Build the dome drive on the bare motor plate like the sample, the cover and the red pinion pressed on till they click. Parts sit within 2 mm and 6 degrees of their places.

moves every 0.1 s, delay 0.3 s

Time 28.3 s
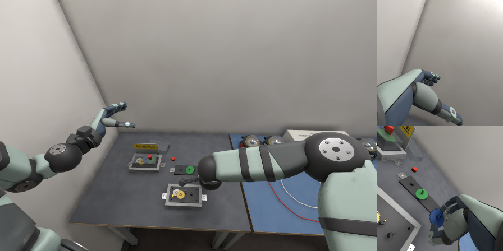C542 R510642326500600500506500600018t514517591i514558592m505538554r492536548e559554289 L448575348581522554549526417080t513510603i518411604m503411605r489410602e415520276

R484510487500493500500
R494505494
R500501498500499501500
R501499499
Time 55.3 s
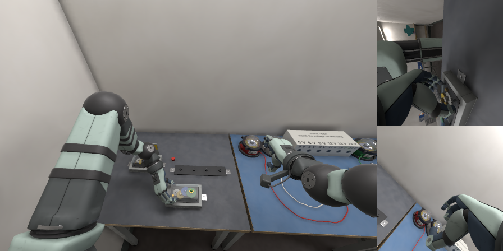C542 R562595322503593537510463592029t513510591i513568591m505537562r492534555e609540246 L483649315565576496505501600050t511494604i516432605m502431605r489431602e453550319

L500498499
L500497499
L500497499
hold
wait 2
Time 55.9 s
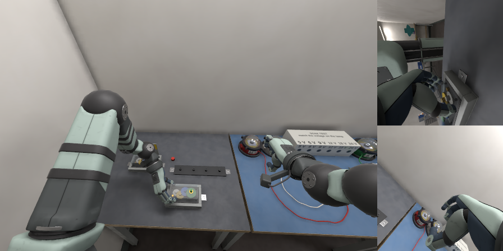C542 R562595321503593537510463592029t513510591i513568591m505537562r492534555e609540245 L482648314565576496505501600050t512494604i517431605m503431605r489431602e452548317

hold
L500498499
Lt501464492
hold
L499499499
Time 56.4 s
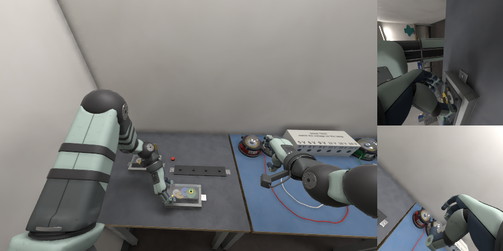C542 R562595321503593537510463592029t513510591i513568591m505537562r492534555e609540245 L483648314564576496505501600050t513494605i517431605m503431605r489431602e452548317

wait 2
L500496499t499466493m501510498r501505499
L500493499t499469494i500517498
Lt499471495i500516498m500509498r501504500
Lt499472495i500514498
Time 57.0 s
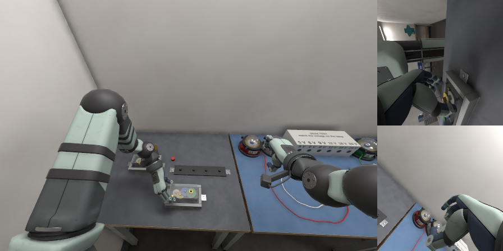C542 R562595321503593537510463592029t513510591i513568591m505537562r492534555e609540245 L482647314564576496505501600050t513494605i517431605m503431605r489431602e452548317

L499502499t499474496m500508498r500504500
L499505499i500513498
L500505499t500475496r500504499
L500504500t500481498i500510499m500506499r500503500
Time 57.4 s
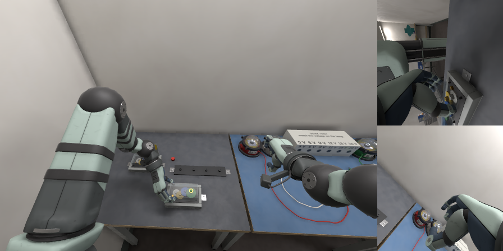C542 R562595321503593537510463592029t513510591i513568591m505537562r492534555e609540245 L482646314564576496505501600050t511494604i517431605m503431605r490430602e452547317

Lt500494500i500503500m500502500r500501500
L500501499t500501500i500499500m500499500r500499500
hold
Li500499500m500499500r500499500
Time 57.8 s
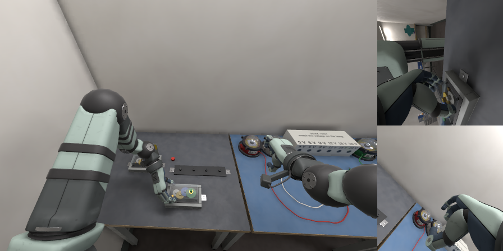C542 R562595321503593537510463592029t513510591i513568591m505537562r492534555e609540245 L482648314564576496505501600051t511494604i518431605m503431605r489430602e452549317

Lt499500500i500499500m500499500r500498500
Lt500502500i500497500m500497500r500497500
Lt500505500i500493500m500494500r500493500
Lt501507500i500491500m500491500r500491500
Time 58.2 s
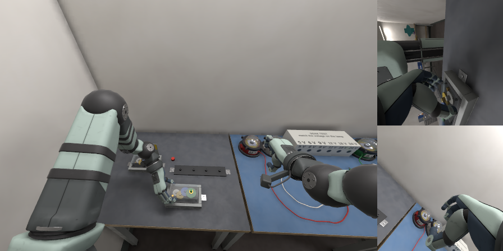C542 R562595321503593537510463592029t513510591i513568591m505537562r492534555e609540245 L483648314565576496505501600055t511497604i518429605m503429605r489428602e452549317

Lt501505500
Lt501502500i500496500
hold
L501499499
L511498498501500504500t500499500
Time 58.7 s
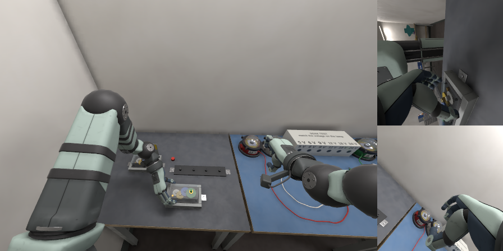C542 R562595321503593537510463592029t513510591i513568591m505537562r492534555e609540245 L483648314565576496505501600070t512503604i518420605m503420605r489419602e452549317

L521498498501500507500t500498500r500501500
L525498498501500508500i500501500
L522499499501499507500t500499500
L513499499
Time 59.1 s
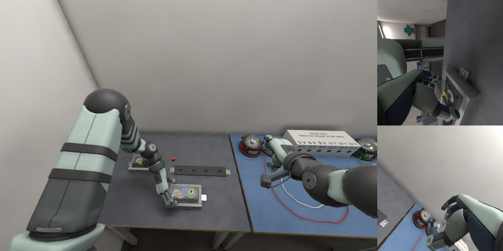C542 R562595321503593537510463592029t513510591i513568591m505537562r492534555e609540245 L487648314560580496505501600070t512502604i518419605m503420605r489419602e457547316

L504499499500500501500
L499500499
Lt500497500i500502500m500502500r500501500
Lt500494500i500505500m500505500r500504500
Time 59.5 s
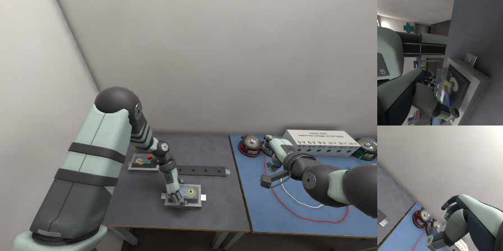C542 R561595321503593537510463592029t513510591i513568591m505537562r492534555e609540245 L493648314555584497505500600068t513501604i518420605m503420605r489420602e462546315

Li500505500m500505500r500504500
Lt500494500i500505500m500505500r500505500
Lt500495500i500505500m500505500r500505500
Lt500498500i500505500m500505500r500505500
